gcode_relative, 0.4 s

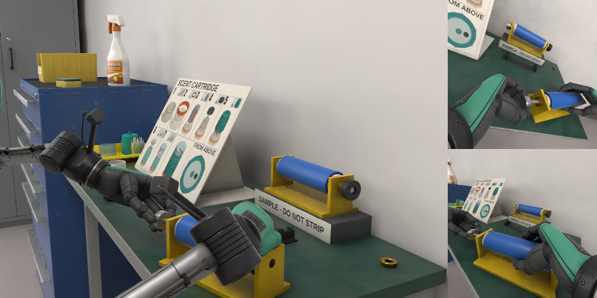R 458 -291 53, 26 64 -72, 91 9 41, 40, tips 15 20 124, 21 77 125, 4 73 125, -13 68 121, -28 71 109. L 454 -126 59, -5 -87 -50, -98 -5 18, 25, tips 15 -25 124, 21 -65 126, 4 -66 125, -12 -59 122, -27 -61 109. Base. Camera 5 -769 342, 67 72 -20, 73 -68 0

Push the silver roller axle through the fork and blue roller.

T1 G91 G1 X0.0 Y0.0 Z0.0 A0.0 B0.0 C0.0 S25.6
T2 G91 G1 X0.1 Y-5.2 Z0.3 A0.0 B0.0 C0.0 S10.2
